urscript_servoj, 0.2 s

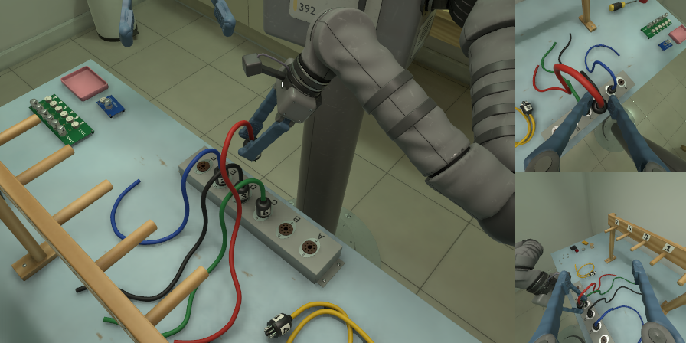R joints 76 54 -37 144 -128 89 9, 426 -87 446, 61 64 -48, 76 -65 9, 124. L joints 65 30 -64 141 -154 111 6, 371 -15 212, 29 -45 -84, -84 -54 0, 30. Camera 815 289 786, -53 -35 -77, -53 85 -1
servoj([1.3220, 0.9361, -0.6414, 2.5071, -2.2335, 1.5576, 0.1617]) # right
rq_move(0) # right
servoj([1.1338, 0.5223, -1.1248, 2.4536, -2.6891, 1.9320, 0.1048]) # left
rq_move(194) # left

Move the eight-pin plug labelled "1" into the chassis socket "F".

servoj([1.3199, 0.9373, -0.6392, 2.5079, -2.2324, 1.5554, 0.1618]) # right
servoj([1.2602, 0.3524, -1.2928, 2.3795, -2.7232, 1.8621, 0.3003]) # left
rq_move(254) # left
